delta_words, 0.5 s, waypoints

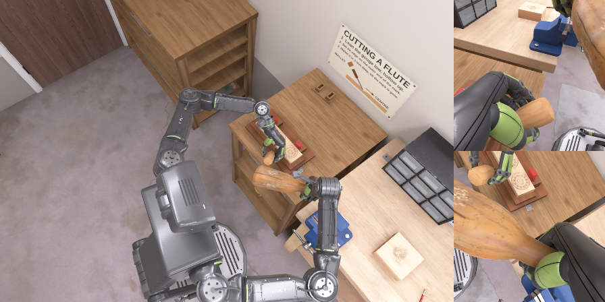R 265 1221 366, -29 91 -30, 35 40 85, 0, tips 14 46 121, 21 48 125, 4 43 122, -13 47 122, -27 48 108. L 157 1301 564, -28 77 -57, -94 -9 34, 32, tips 7 -21 124, 22 -68 125, 4 -69 125, -12 -68 122, -27 -66 109. Base. Camera 2278, -2 91 42, 100 2 0

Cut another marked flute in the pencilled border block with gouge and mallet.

R left 11 up 17 near 20 ccw 3 tipleft 3t510535478i495465475m501493496l500500500 L up 1 close 15t507462486i498519493m500511497r500505498l500501500 B500499500
